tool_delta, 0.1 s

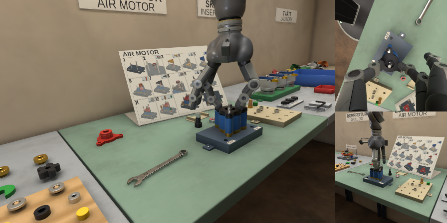R 156 142 535, 0 100 -2, -92 1 40, 33, tips 0 -30 175, 30 95 176, 0 27 178, -30 95 176. Base. Camera 250, -2 28 96, 100 7 0

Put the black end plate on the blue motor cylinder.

R500500502500500500485t500523491i500500500m500466485r500500500 B500500500
